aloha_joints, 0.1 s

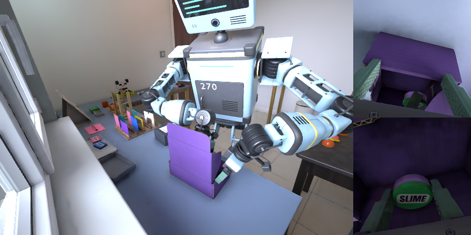R joints 87 7 -93 95 44 -91 100, 456 33 77, 38 -6 -92, 16 99 0, 53. L joints 78 47 -75 102 87 -68 -50, 449 155 86, -7 -44 -89, 99 -15 0, 90. Torso joints 456. Base. Camera 944 280 552, -76 -51 -41, -53 85 -7
[1.358, 0.819, -1.305, 1.780, 1.524, -1.181, -0.880, 0.82, 1.512, 0.117, -1.620, 1.665, 0.764, -1.580, 1.739, 0.48, 0.456, 0.000, 0.000, 0.000]

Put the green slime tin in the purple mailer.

[1.346, 0.809, -1.320, 1.764, 1.499, -1.170, -0.883, 0.82, 1.447, 0.106, -1.655, 1.571, 0.694, -1.491, 1.717, 0.45, 0.455, 0.000, 0.000, 0.000]
